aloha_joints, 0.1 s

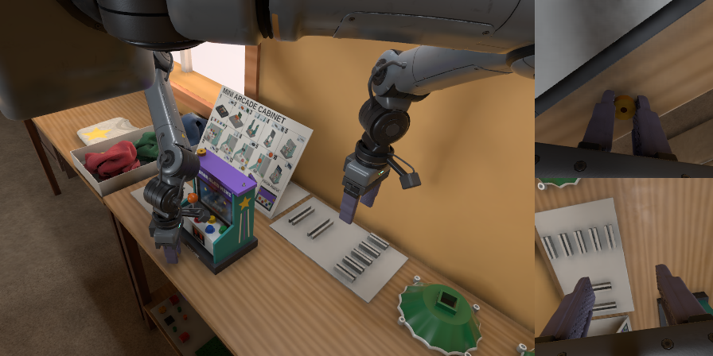R joints 93 55 -123 111 -61 -9 53, 404 -309 262, 0 0 -100, -100 0 0, 68. L joints 46 7 -127 90 -46 -43 -56, 142 34 14, 0 0 -100, -71 -71 0, 23. Torso joints 711. Base. Camera -122 -534 728, 58 55 -60, 71 -70 6
[0.799, 0.126, -2.216, 1.564, -0.797, -0.756, -0.970, 0.24, 1.625, 0.959, -2.146, 1.938, -1.056, -0.154, 0.930, 0.72, 0.711, 0.000, 0.000, 0.000]

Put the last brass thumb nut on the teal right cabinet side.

[0.799, 0.126, -2.215, 1.564, -0.798, -0.757, -0.970, 0.00, 1.626, 0.959, -2.146, 1.938, -1.057, -0.154, 0.930, 0.72, 0.711, 0.000, 0.000, 0.000]
